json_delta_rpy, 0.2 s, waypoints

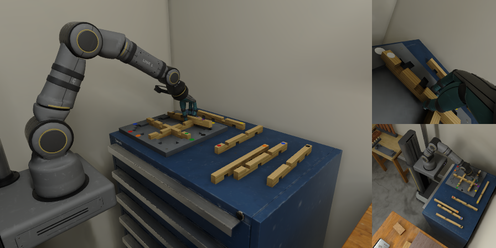R 570 14 35, 0 2 -100, 100 4 0, 10, tips 13 27 106, 18 51 107, 3 50 106. Base. Camera -91 -718 390, 62 70 -36, 74 -67 -3

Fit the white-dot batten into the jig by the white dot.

{"arm": {"position": {"x": 0.8, "y": 0.1, "z": -3.4}, "rotation": {"roll": 0.6, "pitch": 0.1, "yaw": 0.0}, "grip": 0.00, "thumb": {"thumb_x": -3.0, "thumb_y": 6.0, "thumb_z": -5.0}, "index": {"index_x": -0.7, "index_y": -11.9, "index_z": -3.8}, "middle": {"middle_x": 1.0, "middle_y": -2.0, "middle_z": -3.0}}}
